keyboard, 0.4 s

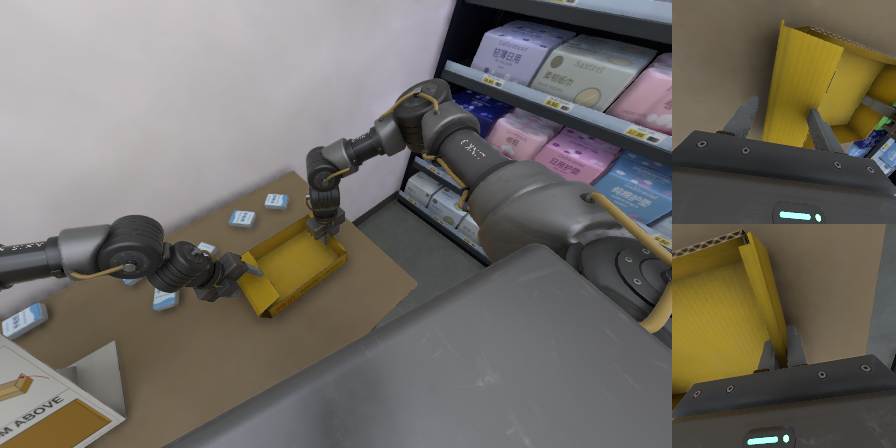R -29 645 419, 0 100 0, 77 0 64, 9. L -236 593 249, 28 93 23, 72 -37 59, 68. Base. Camera 665, 0 80 60, 100 0 0

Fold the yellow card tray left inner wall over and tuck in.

R> x1 L> d3 w3 x22
